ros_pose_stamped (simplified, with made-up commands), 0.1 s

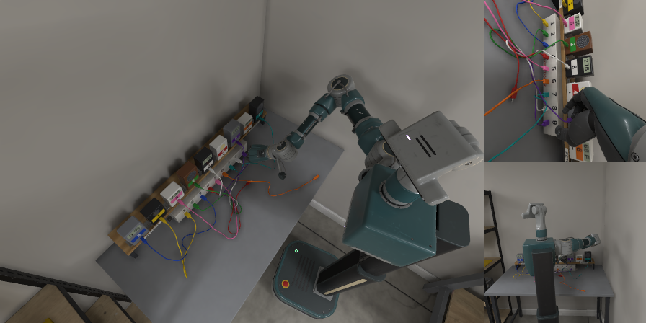R 513 -217 162, 31 -47 -83, 85 52 2, 16, tips 15 25 124, 15 68 125, 6 43 74, -10 40 66, -22 39 59. Base. Camera 291 403 1119, 23 -50 -83, -91 -42 0
pose: {position: {x: 0.5129, y: -0.2170, z: 0.1618}, orientation: {x: 0.469, y: 0.832, z: -0.136, w: 0.261}}
gripper: {position: 0.0158}
thumb: {thumb_x: 0.0154, thumb_y: 0.0250, thumb_z: 0.1241}
index: {index_x: 0.0151, index_y: 0.0684, index_z: 0.1252}
middle: {middle_x: 0.0064, middle_y: 0.0432, middle_z: 0.0742}
ring: {ring_x: -0.0096, ring_y: 0.0403, ring_z: 0.0657}
little: {little_x: -0.0217, little_y: 0.0389, little_z: 0.0593}
base: {forward: 0.0000, left: 0.0000, turn_left: 0.000}

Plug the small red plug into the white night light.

pose: {position: {x: 0.5060, y: -0.2064, z: 0.1566}, orientation: {x: 0.587, y: 0.766, z: -0.152, w: 0.214}}
gripper: {position: 0.0157}
thumb: {thumb_x: 0.0158, thumb_y: 0.0245, thumb_z: 0.1240}
index: {index_x: 0.0150, index_y: 0.0680, index_z: 0.1252}
middle: {middle_x: 0.0063, middle_y: 0.0434, middle_z: 0.0741}
ring: {ring_x: -0.0096, ring_y: 0.0403, ring_z: 0.0655}
little: {little_x: -0.0215, little_y: 0.0389, little_z: 0.0588}
base: {forward: 0.0001, left: 0.0000, turn_left: 0.000}
